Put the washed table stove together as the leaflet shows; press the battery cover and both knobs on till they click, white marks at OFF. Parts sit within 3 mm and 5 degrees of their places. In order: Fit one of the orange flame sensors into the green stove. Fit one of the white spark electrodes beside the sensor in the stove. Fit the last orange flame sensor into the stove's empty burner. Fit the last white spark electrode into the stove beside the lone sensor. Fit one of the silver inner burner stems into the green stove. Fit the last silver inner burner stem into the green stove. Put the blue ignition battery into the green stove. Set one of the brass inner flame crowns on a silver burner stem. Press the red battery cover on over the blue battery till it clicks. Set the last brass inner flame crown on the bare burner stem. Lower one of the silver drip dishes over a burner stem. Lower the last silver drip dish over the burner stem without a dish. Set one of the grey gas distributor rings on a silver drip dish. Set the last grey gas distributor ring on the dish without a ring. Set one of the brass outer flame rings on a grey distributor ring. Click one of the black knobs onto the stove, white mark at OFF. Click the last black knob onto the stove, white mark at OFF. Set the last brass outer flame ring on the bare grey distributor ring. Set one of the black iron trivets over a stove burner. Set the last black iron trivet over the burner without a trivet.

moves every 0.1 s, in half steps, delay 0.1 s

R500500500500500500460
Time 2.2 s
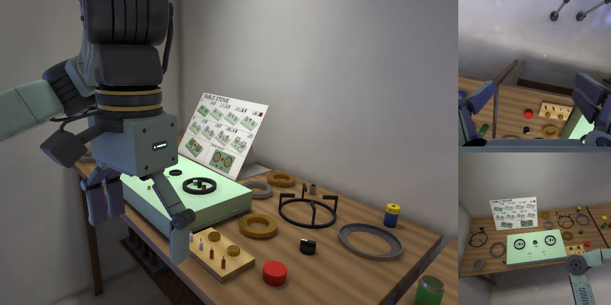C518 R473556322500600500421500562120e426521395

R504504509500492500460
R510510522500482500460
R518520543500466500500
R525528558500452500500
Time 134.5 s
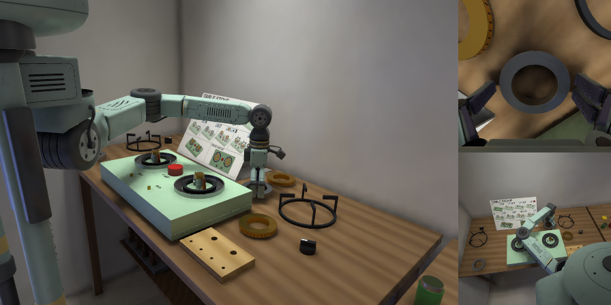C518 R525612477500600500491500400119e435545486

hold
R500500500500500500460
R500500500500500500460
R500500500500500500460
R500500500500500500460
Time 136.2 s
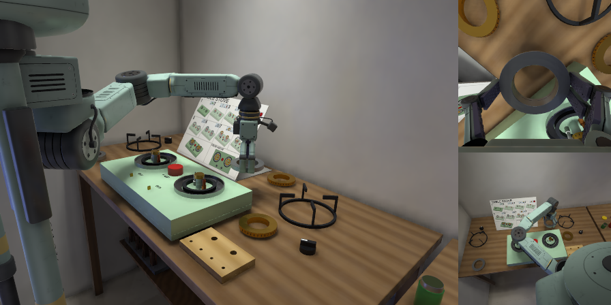C518 R512585470500600501490501400104e420529485

R407476448
R405482447
R407488448
R409494450e425504492
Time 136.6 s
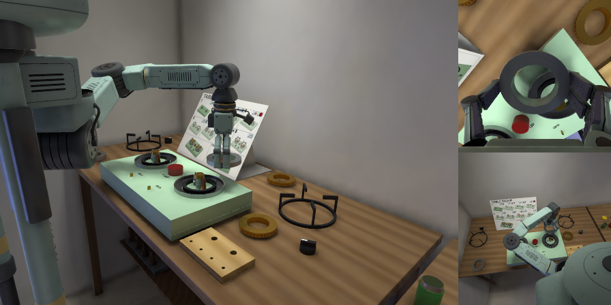C518 R495580460501600501490501400104e408526485

R419502456
R439510467
R461514477
R482514489
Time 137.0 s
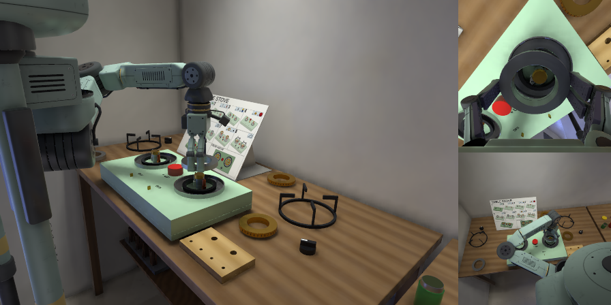C518 R478580451500600501491501400104e394527483

R493510497
hold
hold
hold
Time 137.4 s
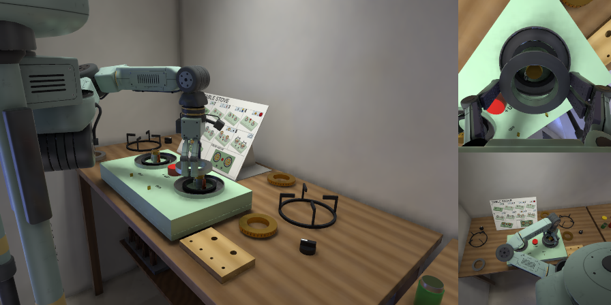C518 R476582450500600500490500400104e392528483

R512510500
R522522498
R522528498
R514526499
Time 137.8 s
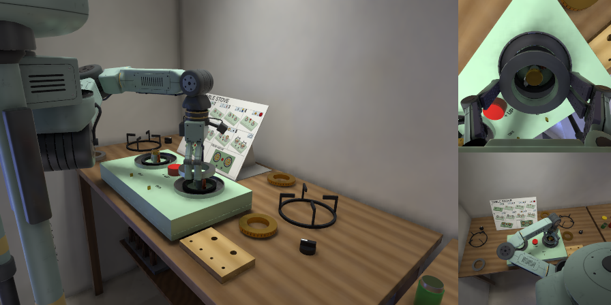C518 R479586450499600500491500400104e396529484

R504526499
R500526500
R500522500
R500514500
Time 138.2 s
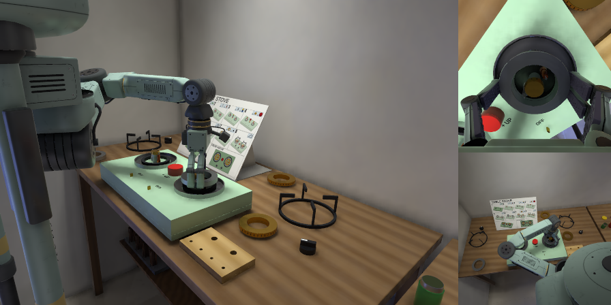C518 R479591450500600500491500400104e396531484

R500510500
R500506500
R500504500
R500502500
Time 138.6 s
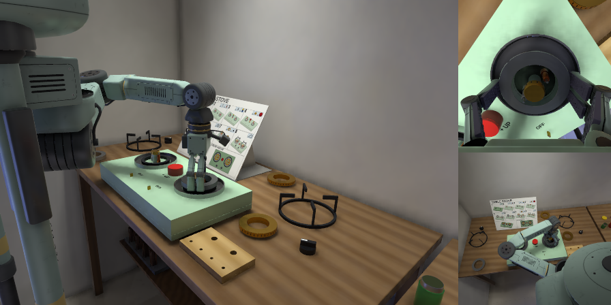C518 R480593450500600500491500400104e396532485

R500502500
hold
hold
hold
R500500500500500500512
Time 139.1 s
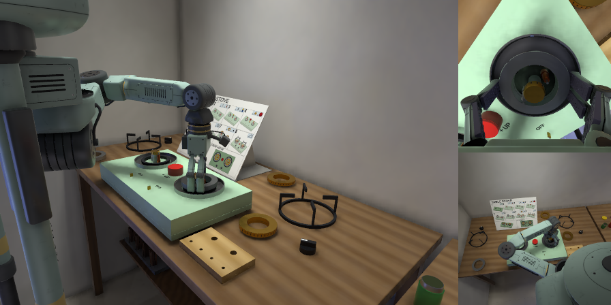C518 R480594450500600500491500400104e396533485

hold
hold
hold
hold
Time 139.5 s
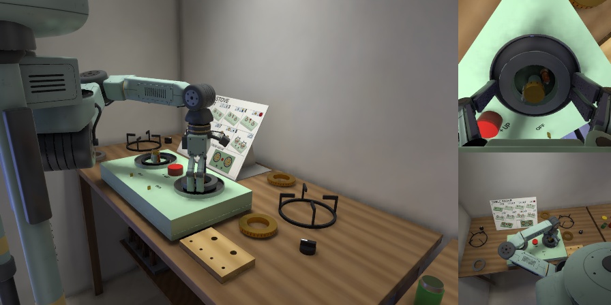C518 R480594450500600500490500400116e396533485

hold
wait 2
R500482500500500500503
R496464503
R481452516
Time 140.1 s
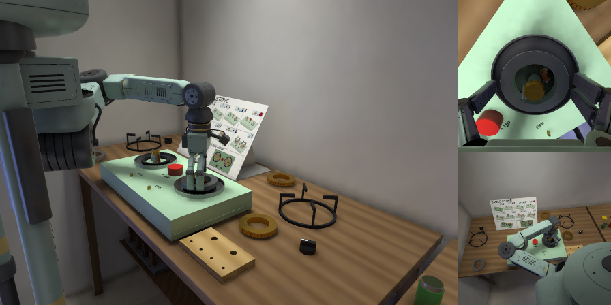C518 R479590450500600500491500400119e396531484

R463452531
R440462552
R421476566
R412492573
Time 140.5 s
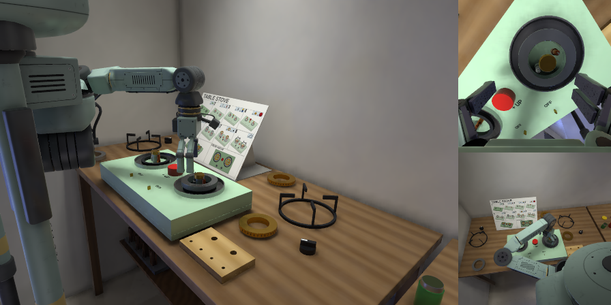C518 R468582460500600500490500400120e380531479

R410498576
R412502575e409514450
R410502576e414496441
R412504573e424500443
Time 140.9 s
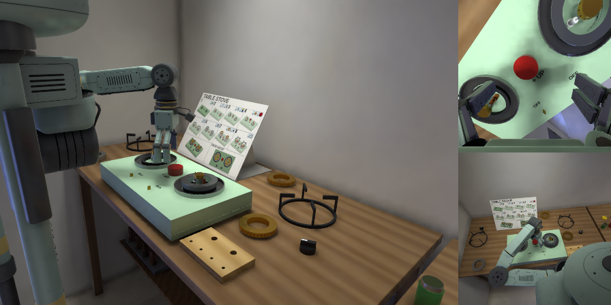C518 R449582475500600499490500400120e360534469

R412504575
R412504575e446502449
R412504575e454482448
R412502575e461488454
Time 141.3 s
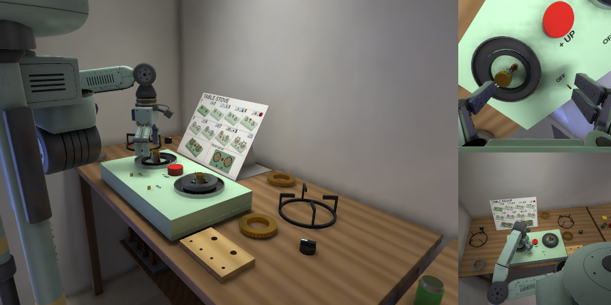C518 R431583491500600499490499400120e348535458

R410504576
R410504576
R412504575
R414502575
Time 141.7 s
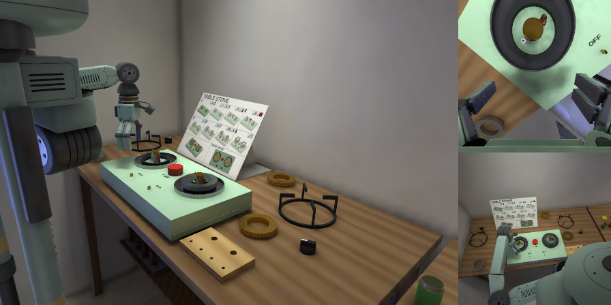C518 R414583505500600499490499400120e343536452

R410504576
R412504573
R412504575
R414502575
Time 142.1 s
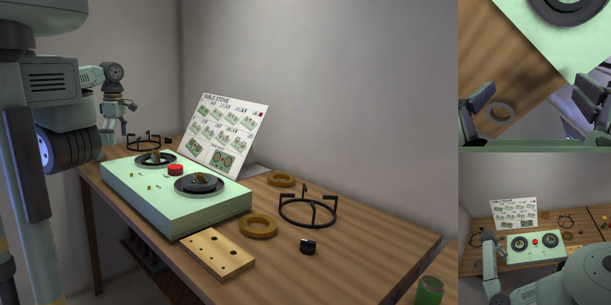C518 R393584522500600499490499400120e341538450

R414504575
R414506575
R415510577
R416522575
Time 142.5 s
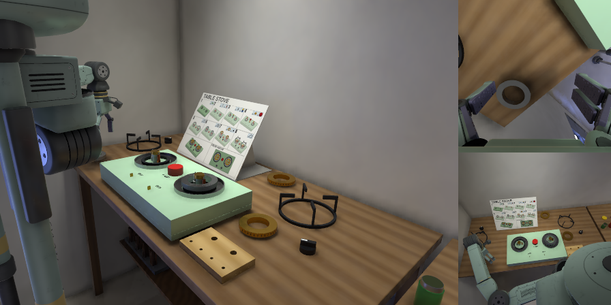C518 R377585536501600499490499400120e343539453

R421536570
R436556559
R450570548
R471572532
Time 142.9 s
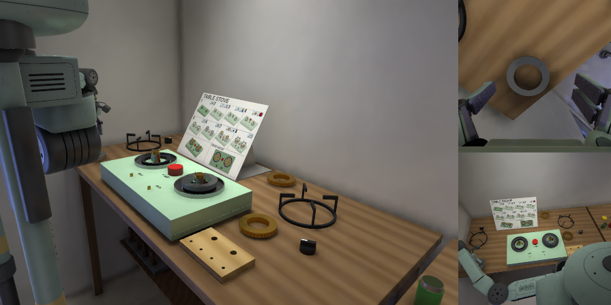C518 R360596550501600499490499400120e349544461

R487562517
R499540506
R501518504
R500508502
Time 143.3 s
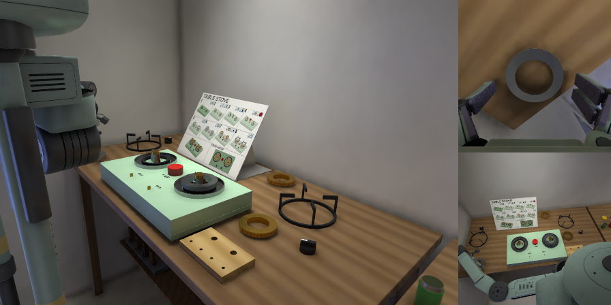C518 R358605552500600500490500400120e350548462

hold
R502500500
hold
R502500500
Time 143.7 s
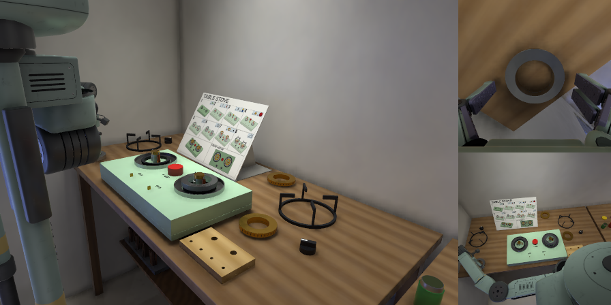C518 R358605552500600500491500400120e350548462

R502508500
R502514500
R502514500
R500512500
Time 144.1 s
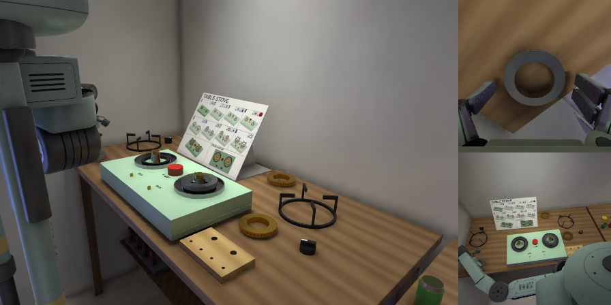C518 R359607552500600500491500400120e350549462

R500516500
R500522500
R500518500
R500510500
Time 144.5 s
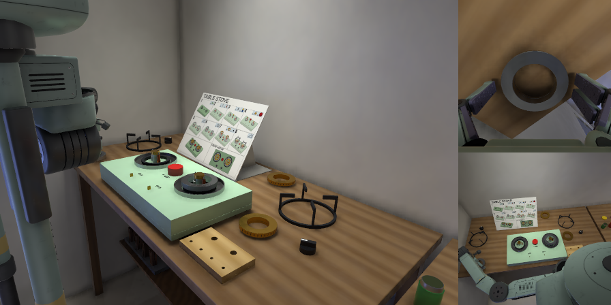C518 R359611552500600500490500400120e350551462

R500504500
hold
hold
hold
R500500500500500500460
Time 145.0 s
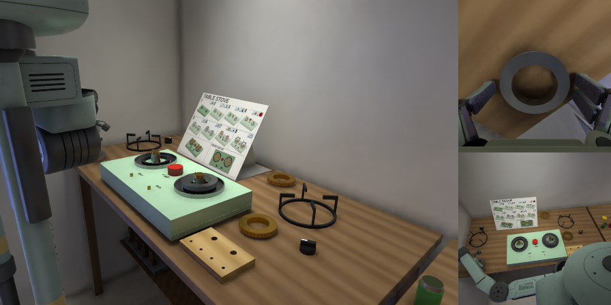C518 R359611552500600500490500400120e350551462

R500500500500500500460
R500500500500500500460
R500500500500500500460
R500500500500500500460
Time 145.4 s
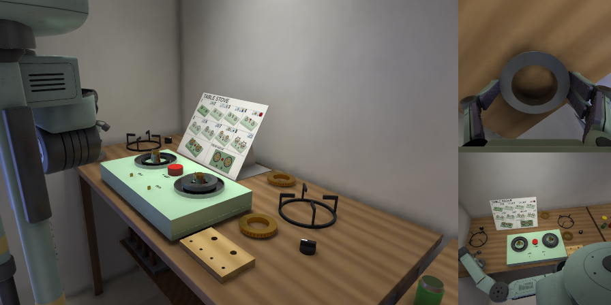C518 R359611552500600500490500400105e350551462

R500500500500500500490
R500492500500500500490
R502478500500500500490
R504456497
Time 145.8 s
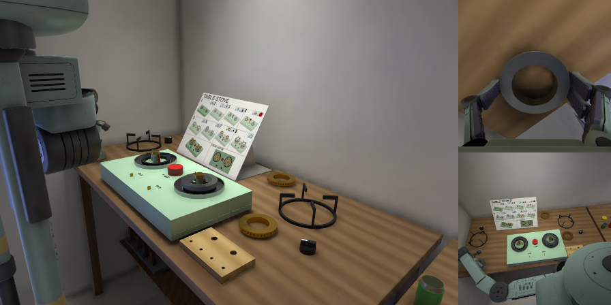C518 R359610552500600500490500400104e350551462

R507436495
R518420487
R534414477
R551422466
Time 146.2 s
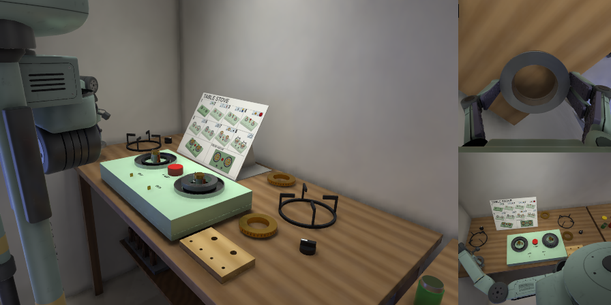C518 R363595549500600500490500400104e349543460

R565434455e487476482
R578454447
R583470444
R587482441
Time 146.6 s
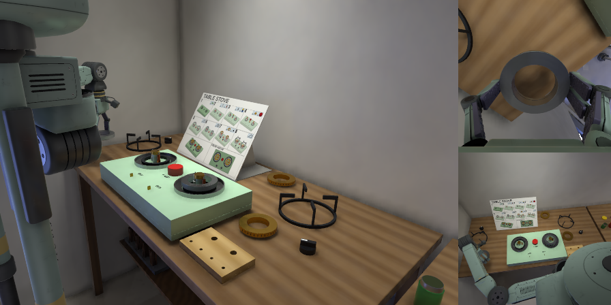C518 R378584539499600501490501400104e345539456

R589488441
R591492440
R589494441
R589494441
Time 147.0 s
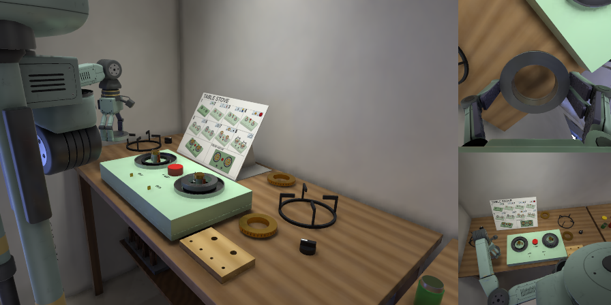C518 R396582526499600500491500400104e344537454

R591492440
R591492440
R589492441
R589496441
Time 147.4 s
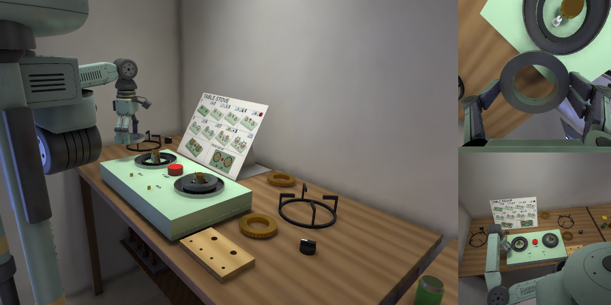C518 R413581516499600500491500400104e346535456

R583498444
R572500452
R560504460
R540508474
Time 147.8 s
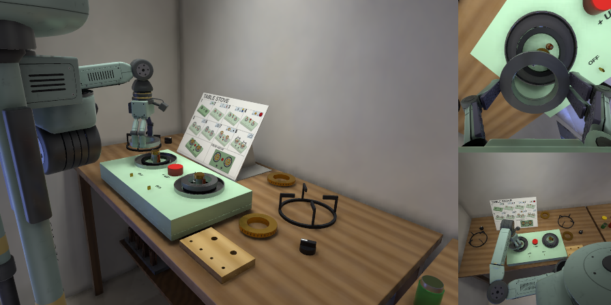C518 R430581504499600500491500400104e352533461

R520508488
R509506494
hold
hold
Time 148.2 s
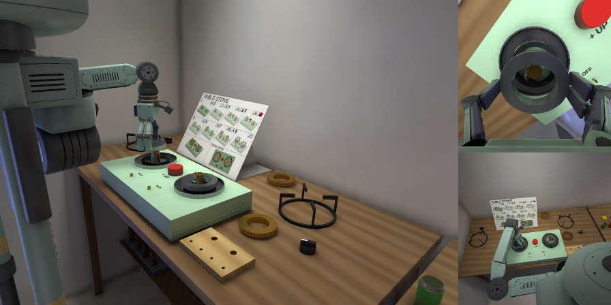C518 R433582502500600500491500400104e353533462

hold
R510510500
R520520498
R520526498
R512526500
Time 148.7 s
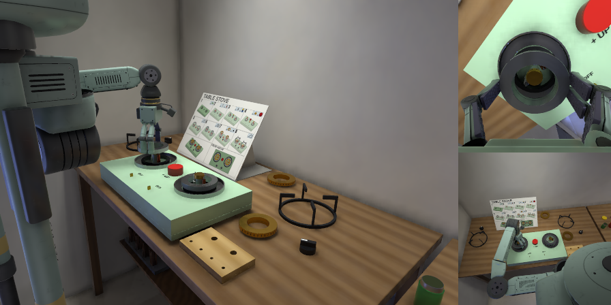C518 R436585502500600500490500400104e354534464

R506526499
R502528500
R500522500
R500514500
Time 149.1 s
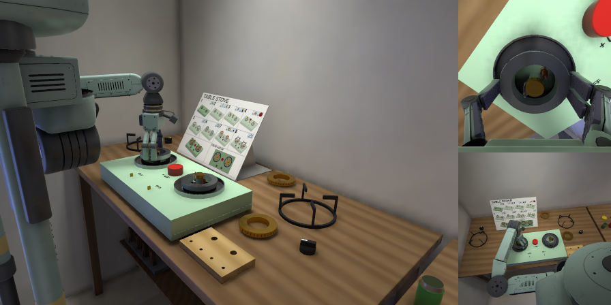C518 R437591502500600500491500400104e355536465

R500510500
R500508500
R500504500
R500502500
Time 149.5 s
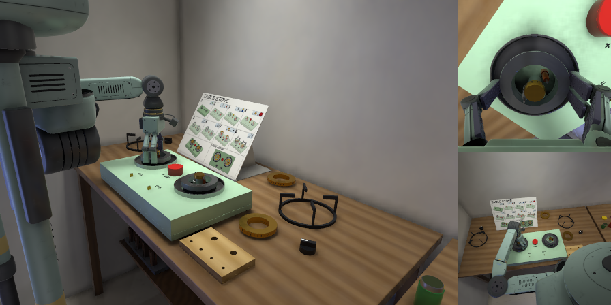C518 R437593502500600500490500400104e354538465

hold
hold
hold
R500500500500500500512
hold
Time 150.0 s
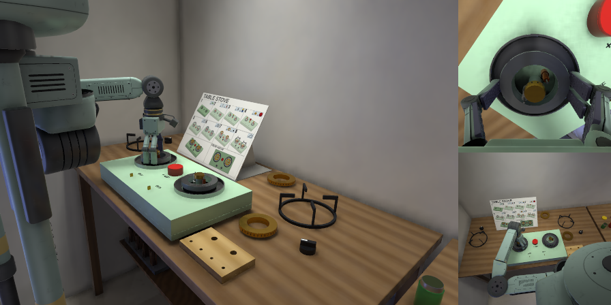C518 R437593502500600500490500400104e354538465

hold
hold
hold
hold
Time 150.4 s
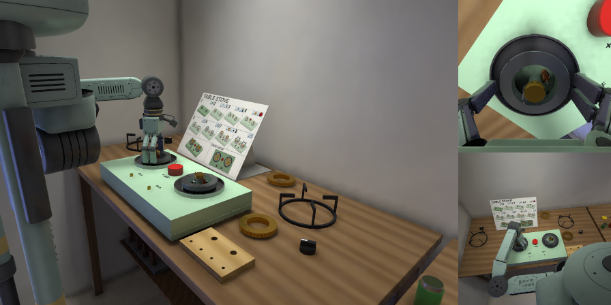C518 R437593502500600500490500400117e354538465

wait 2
R500484500
R503468495
R521462480
R541468460
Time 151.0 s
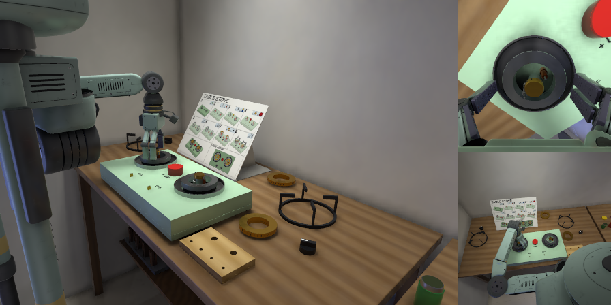C518 R437589501500600500491500400117e355536465

R562478442
R574486429
R580492426
R581494424
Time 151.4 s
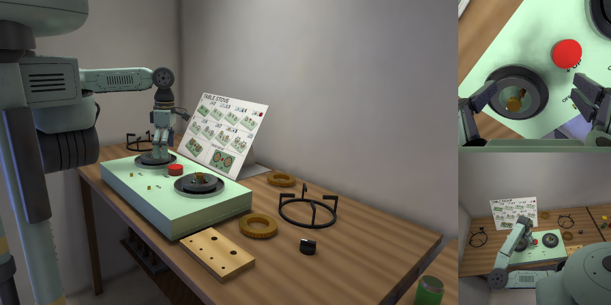C518 R451585488500600500491500400117e361531469

R580496426
R579496424
R581496424
R579496424
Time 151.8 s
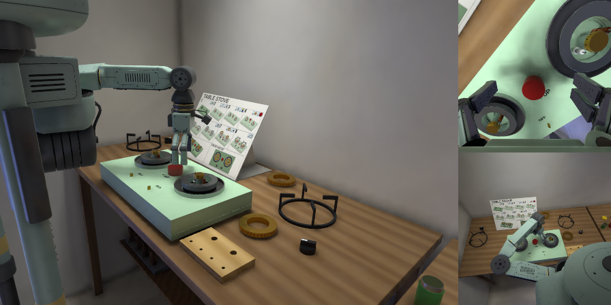C518 R468584472499600500491500400117e376526476

R581496424e593486527
R578496426
R581496424
R579496424
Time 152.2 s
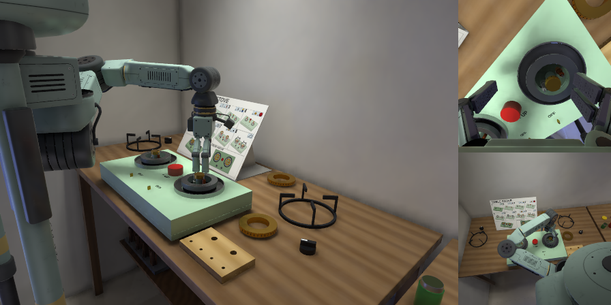C518 R487583454499600500491500400117e401521482

R579496424e607502508
R580496426500500498500e611522508
R581502424e612518499
R581512424
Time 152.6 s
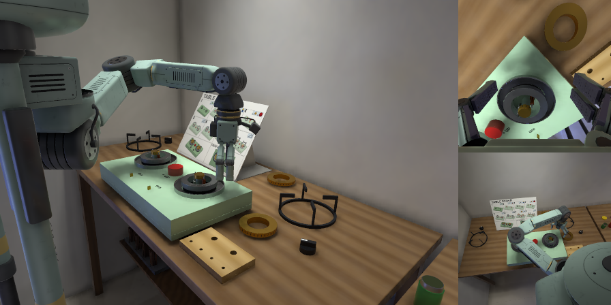C518 R501582440499600500491500400117e419522483

R574530429
R568546437
R554568449
R537580467
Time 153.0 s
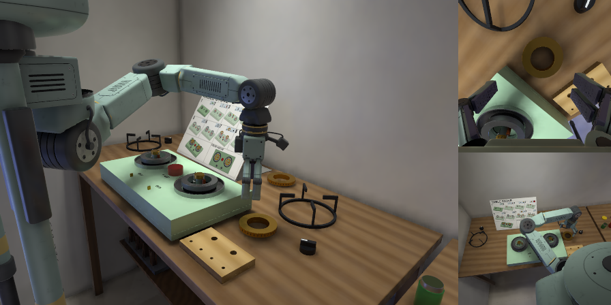C518 R518592425499600500491500400117e446525478

R519574482
R509560492
R504538497
R500520500
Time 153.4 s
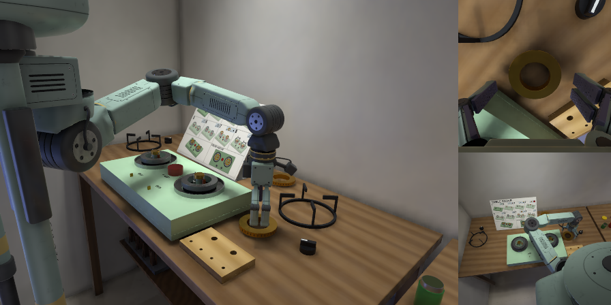C518 R520604422499600500491500400117e451529478

R500506502
hold
hold
hold
R500508500
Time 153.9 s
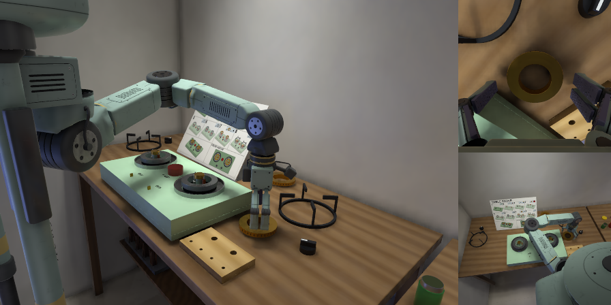C518 R521605422500600500491500400117e451531478

R500514500
R500512500
R500508500
R500512500
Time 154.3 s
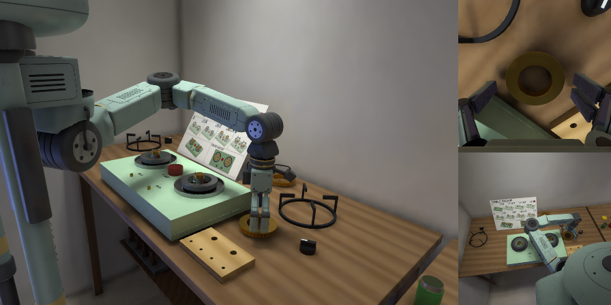C518 R521607422500600500491500400117e451532478

R500520500
R500518500
R500512500
hold
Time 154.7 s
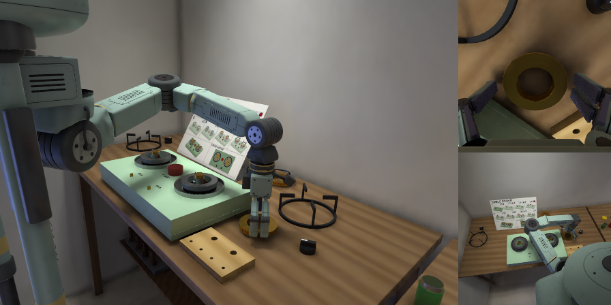C518 R521611422500600500491500400117e452534478

hold
hold
R500500500500500500460
R500500500500500500460
R500500500500500500460
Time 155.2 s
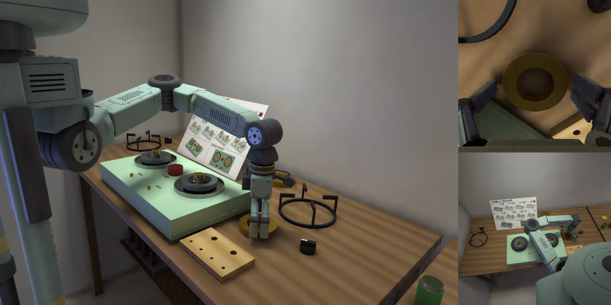C518 R521611422500600500491500400116e452534478

R500500500500500500460
R500500500500500500460
R500500500500500500490
R500500500500500500490
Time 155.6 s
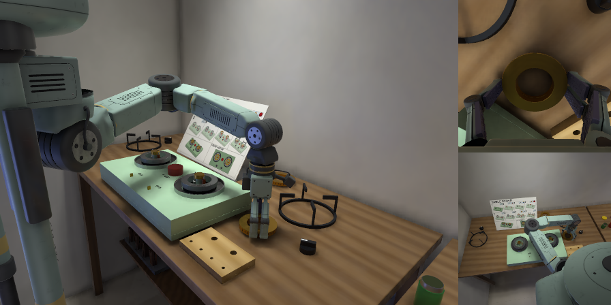C518 R521611422500600500491500400101e451534478

R500500500500500500490
R500492500
R498476500
R498456502
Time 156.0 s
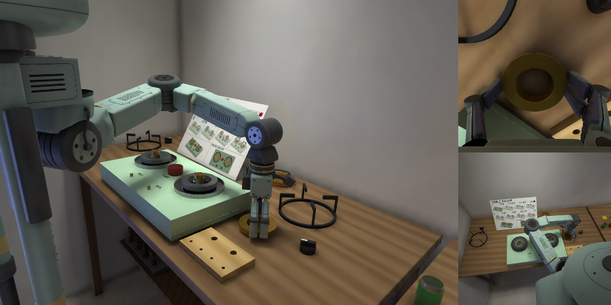C518 R520609422500600500491500400101e451533478

R494438503
R487420508
R476410515
R462410525
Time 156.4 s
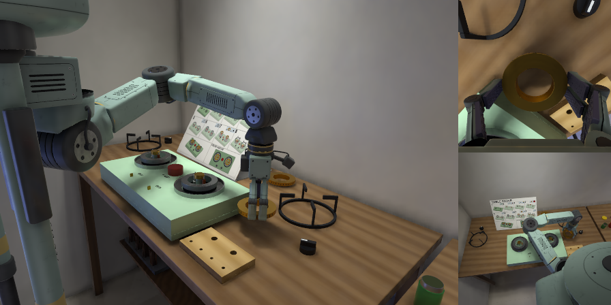C518 R519596423500600500491500400101e448527478

R445422535e430474515
R431442543
R420460552
R413476557
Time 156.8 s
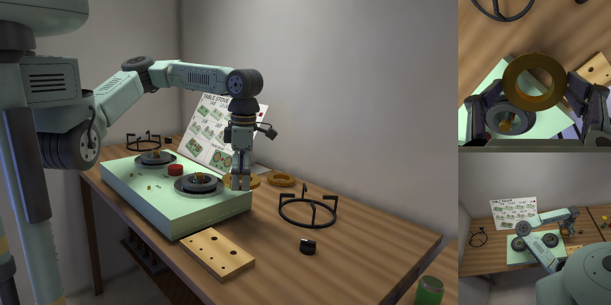C518 R506582431501600500491500400101e434521481

R413488555
R415496555
R415500555
R427502546
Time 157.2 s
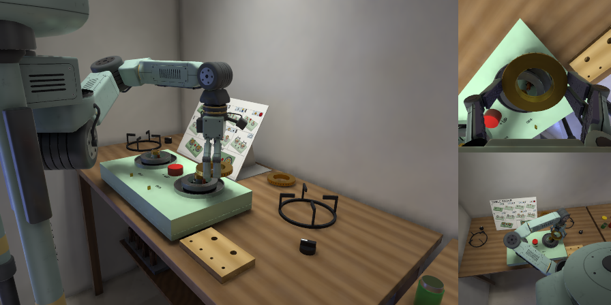C518 R488579443500600500491500400101e410522484

R443506535
R462508523
R480508514
R493506505
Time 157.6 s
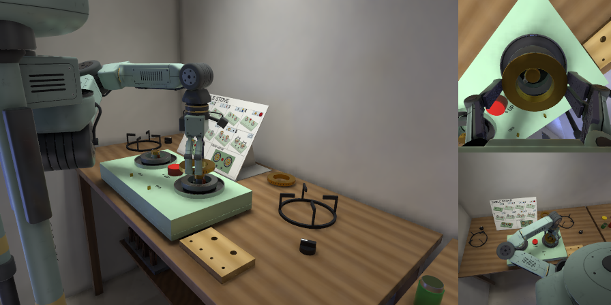C518 R477581450500600500491500400101e393527483

hold
hold
hold
R506506501
R512514500
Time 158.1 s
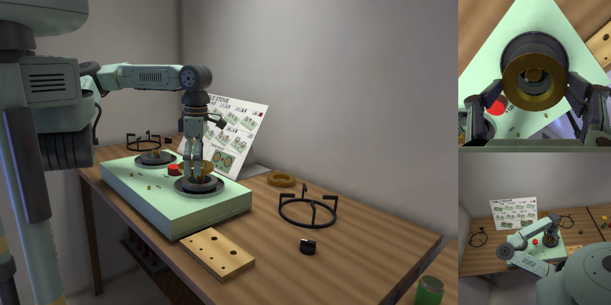C518 R477581450500600500491500400101e393527483

R512518500
R508516500
R504514499
R502514500
